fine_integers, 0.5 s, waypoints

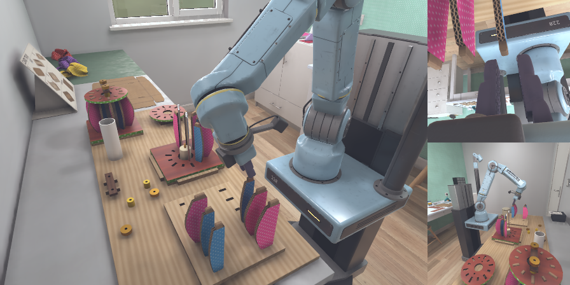R 409 109 191, -40 -1 -92, 2 -100 1, 18. Base. Camera 677 475 540, -38 -76 -53, -89 45 0
40851,10870,19056,30673,239,-6362,1787,0,0,0

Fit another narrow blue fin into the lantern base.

40852,10841,13928,30763,65,-6249,1787,2,-3,0
